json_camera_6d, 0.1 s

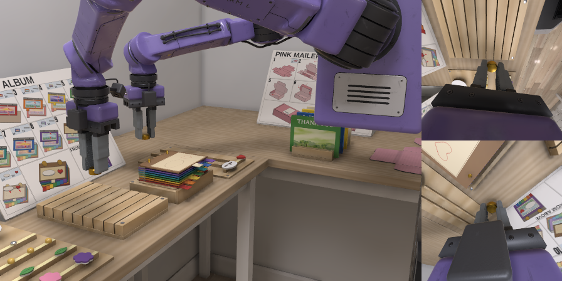R -170 -19 1275, -1 96 26, -88 11 -46, 23. L -224 46 959, 0 96 27, 82 16 -55, 23. Base. Camera 400, 1 -96 -26
{"right": {"position": [-0.170, -0.019, 1.275], "rotation": [0.472, 0.236, -0.849, -0.881, 0.114, -0.459], "gripper": 0.023}, "left": {"position": [-0.224, 0.046, 0.959], "rotation": [0.577, -0.215, 0.788, 0.817, 0.157, -0.555], "gripper": 0.023}, "base": [0.000, 0.000, 0.000]}

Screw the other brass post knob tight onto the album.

{"right": {"position": [-0.142, -0.016, 1.266], "rotation": [0.868, 0.134, -0.479, -0.497, 0.222, -0.839], "gripper": 0.000}, "left": {"position": [-0.224, 0.046, 0.959], "rotation": [0.577, -0.214, 0.788, 0.817, 0.157, -0.555], "gripper": 0.000}, "base": [0.000, 0.000, 0.000]}
